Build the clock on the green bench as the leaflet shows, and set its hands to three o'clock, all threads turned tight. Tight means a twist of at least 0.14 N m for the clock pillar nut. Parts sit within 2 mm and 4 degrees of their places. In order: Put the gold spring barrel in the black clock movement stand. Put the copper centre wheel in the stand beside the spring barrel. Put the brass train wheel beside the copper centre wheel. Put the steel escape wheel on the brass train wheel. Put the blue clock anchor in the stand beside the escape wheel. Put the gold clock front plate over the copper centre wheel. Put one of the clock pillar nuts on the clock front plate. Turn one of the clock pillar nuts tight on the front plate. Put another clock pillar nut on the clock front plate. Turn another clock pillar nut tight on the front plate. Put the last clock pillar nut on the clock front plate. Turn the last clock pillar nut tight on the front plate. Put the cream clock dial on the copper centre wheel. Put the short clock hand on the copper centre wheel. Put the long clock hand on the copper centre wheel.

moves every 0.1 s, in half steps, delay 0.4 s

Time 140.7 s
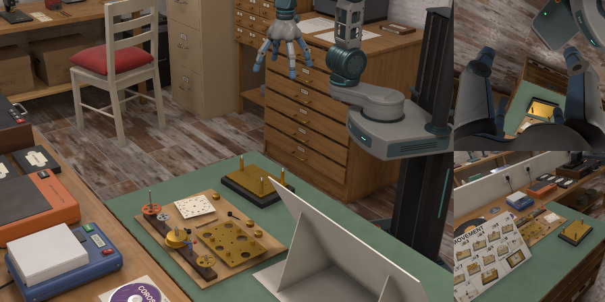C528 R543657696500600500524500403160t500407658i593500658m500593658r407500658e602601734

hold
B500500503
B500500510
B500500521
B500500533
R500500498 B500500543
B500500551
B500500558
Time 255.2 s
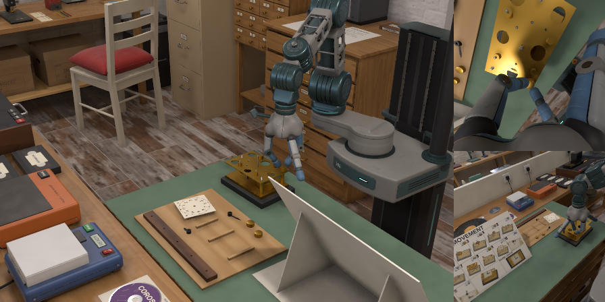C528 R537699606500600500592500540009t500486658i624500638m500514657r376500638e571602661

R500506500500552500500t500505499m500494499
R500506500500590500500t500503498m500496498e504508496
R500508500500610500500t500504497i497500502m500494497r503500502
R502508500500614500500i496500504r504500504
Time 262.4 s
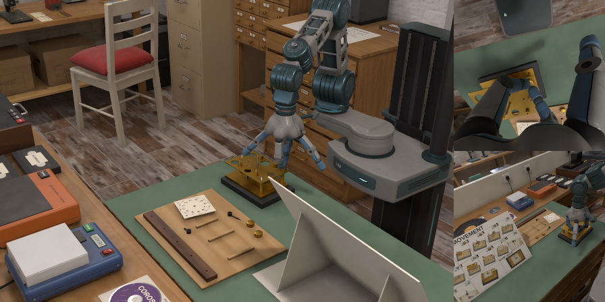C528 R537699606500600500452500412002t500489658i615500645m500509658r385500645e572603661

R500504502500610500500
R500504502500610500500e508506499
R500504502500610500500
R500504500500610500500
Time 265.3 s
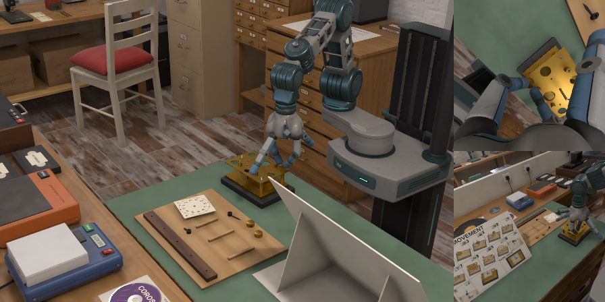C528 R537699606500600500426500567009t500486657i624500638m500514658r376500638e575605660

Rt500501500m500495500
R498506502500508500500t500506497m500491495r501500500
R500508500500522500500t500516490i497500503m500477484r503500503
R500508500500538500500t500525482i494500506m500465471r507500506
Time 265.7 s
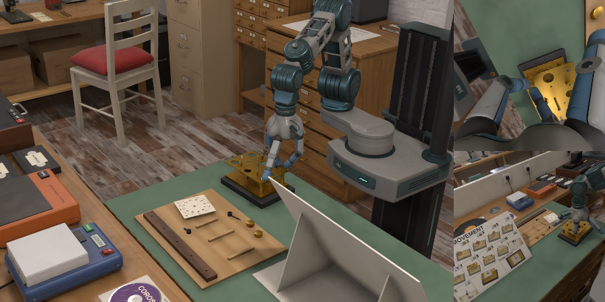C528 R537699606500600500412500547003t500489658i624500638m500511658r376500638e574605660

R500506500500548500500t500527480i493500506m500462468
R498506500500550500500t500527481i492500506r507500505
R500506500500550498500i493500506r507500505
R500506500500550498500i493500505r507500505
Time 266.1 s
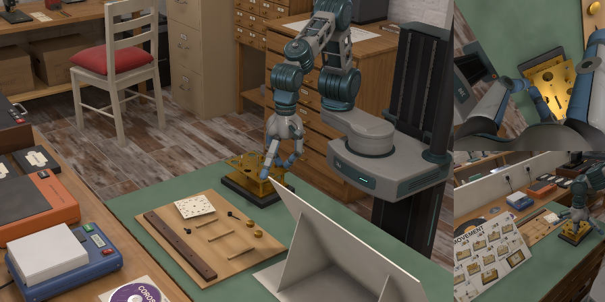C528 R537699606500600500416500554002t500489658i623500639m500510658r377500639e574605661

R500506500500550500500i493500505r507500505e506508499
R502506500500546500500t500524483r507500505
R504504498500530500500t500519486i495500503m500465471r507500504
Rt500494504i502500499m500502501r501500501
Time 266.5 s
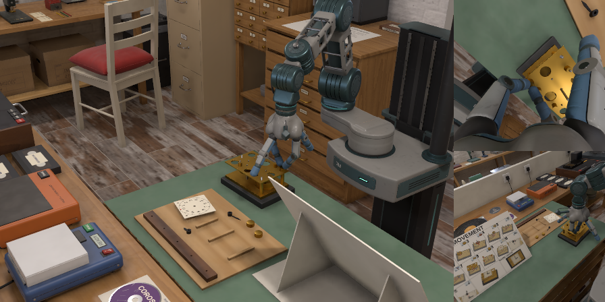C528 R537699606500600500438500579002t500489657i614500646m500510658r385500646e574605660

Rt500498503i516500487r482500487
Rt500499503m500502501
Rt500505497i509500492m500484492r489500491
R500500500500500500500t500514489i500500499m500469479r501500500
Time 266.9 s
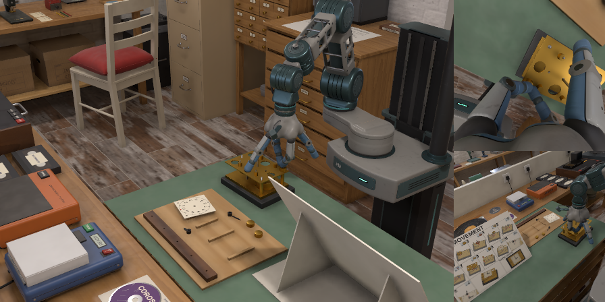C528 R536700607500600500465500594000t500496654i608500651m500508656r393500651e575606660

Rt500521483i493500505m500460468r507500505
R500500498i493500505m500462469r507500505
Rt500520485i493500505r507500505
Ri493500505r507500505
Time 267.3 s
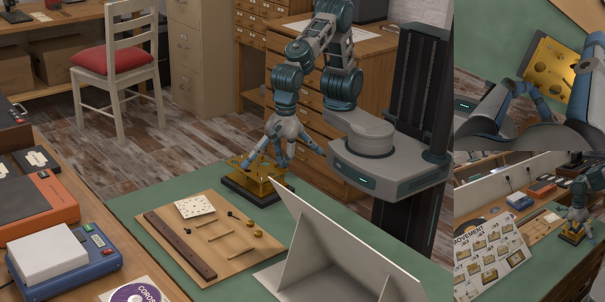C528 R537699606499600500465500594000t500496656i622500640m500511658r378500640e575606660

Ri494500504r507500504
R502496496t500515489i498500502m500468475r502500501
R502492496t500502497i506500496m500485489r493500496
R502492496498472498500t500490502i513500491m500503499r487500491
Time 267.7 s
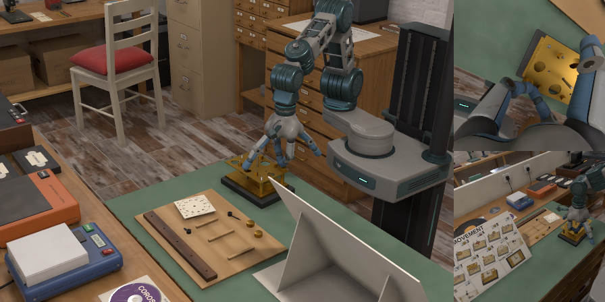C528 R536700606499600500465499594000t500497654i614500645m500509657r386500646e575606660

R502496498500432498500t500488503i513500490m500509501r490500493
R500500500500406500500r492500493
R500500500500402500500m500506502
R500504500500428500500t500499501i501500499m500501501
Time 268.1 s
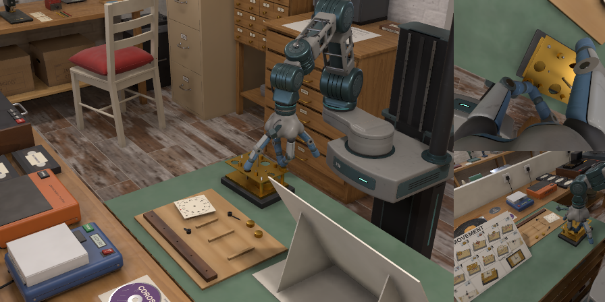C528 R536699606499600500465500594000t500495654i611500648m500508656r389500648e575606660

R500508500500468500500
R500508500500496500500t500503500m500496500
R500504500500508500500t500504500m500495500
R500502500t500504500m500495500
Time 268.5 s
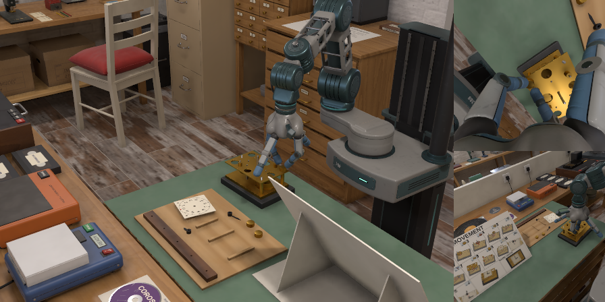C528 R537698606500600500419500559013t500484657i624500638m500516657r377500639e574605661

R500502500500504500500t500504500m500495500
R500502500500514500500t500505500m500493499
R500502500500530500500t500505500m500493499
R502504500500540500500t500502499m500495498
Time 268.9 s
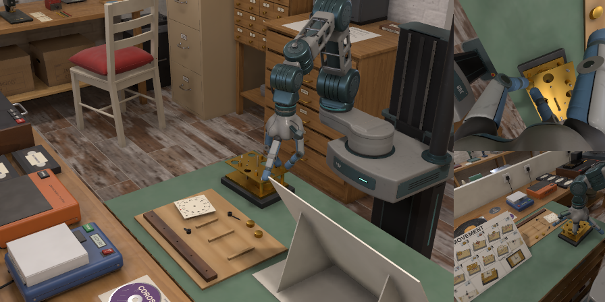C528 R537700606500600500412500548009t500486657i624500638m500514658r376500638e574605660

R502504500500542498500t500512492i496500503m500480487r503500502
R502506500500532498500t500521484i493500506m500467474r506500505
Rt500526481m500461467r507500506
Ri493500505r507500505
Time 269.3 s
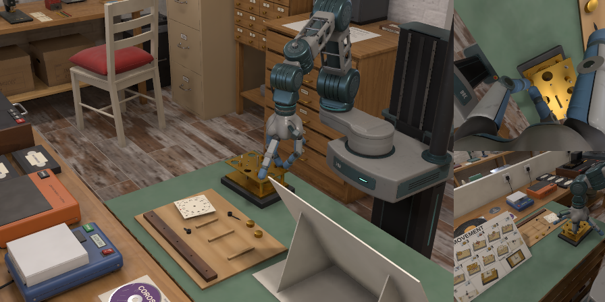C528 R537699606500600499418500558001t500490658i624500638m500510659r376500638e574605661

Ri493500505r507500505
Ri493500505r507500505
Ri493500505r507500505
R504504502i493500505r507500505
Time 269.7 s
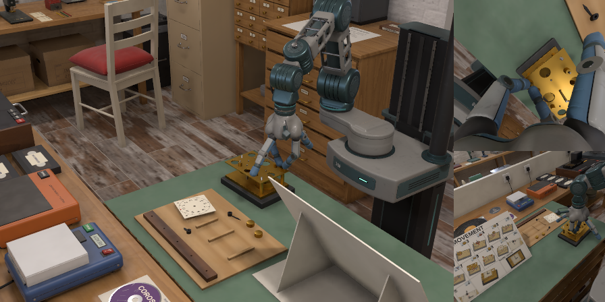C528 R536699606500600499432500574002t500489657i618500643m500510658r381500642e574605661

R504506502500506498500i493500504r507500504e506506499
R504506502500518498500i493500504r507500504
R504506502500528498500i494500503r508500504
R504506502502534498500i494500503r507500504
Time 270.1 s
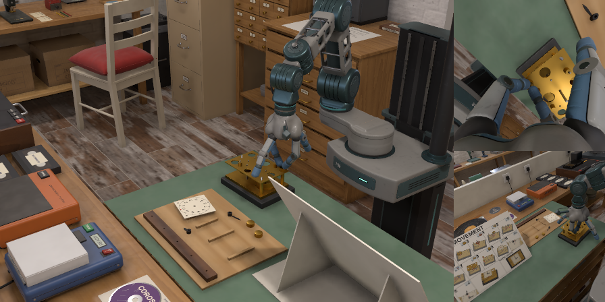C528 R536699606500600499432500574002t500489657i610500649m500510658r389500648e574605661

R504506502500532498500
R504506500500520498500
hold
hold
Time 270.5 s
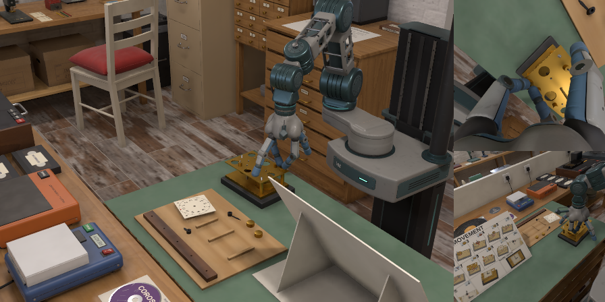C528 R536699606500600499440500580002t500489657i602500653m500510658r397500653e575606660

R504500500i499500501r501500500
R504494500t500523484i503500499m500466473r497500498
Rt500511493i514500492m500483488r486500492
Rt500499499i520500487m500501497r478500486
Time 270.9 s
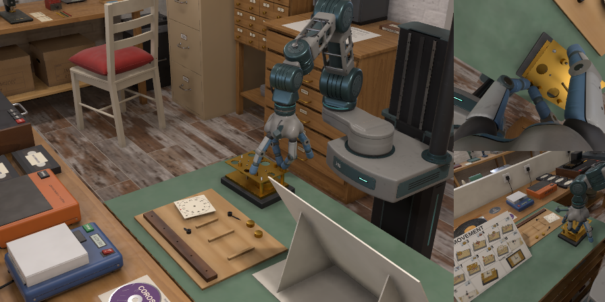C528 R536699606500600500453500588002t500489657i599500655m500510658r402500656e575606660

R504494502t500495500i516500489m500505499
Rt500493502i513500490m500506500r487500490
Ri509500493m500506501r492500493
R496492496500496500500m500502501
